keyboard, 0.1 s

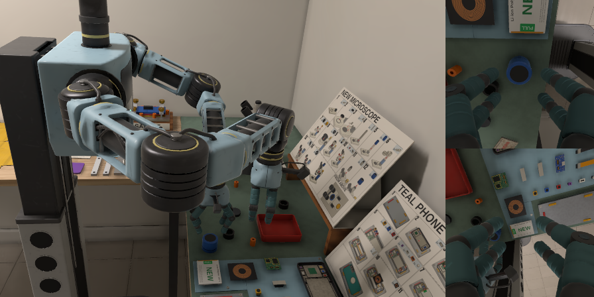R 124 508 694, -1 100 0, -13 0 -99, 38, tips 19 -27 131, 19 27 131, -19 27 131, -19 -27 131. L 14 647 802, 0 100 0, -99 0 -13, 49, tips 19 33 131, 19 -33 131, -19 -33 132, -19 33 131. Base. Camera 1530, 3 46 89, 100 -7 0

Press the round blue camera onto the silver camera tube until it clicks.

R> x1
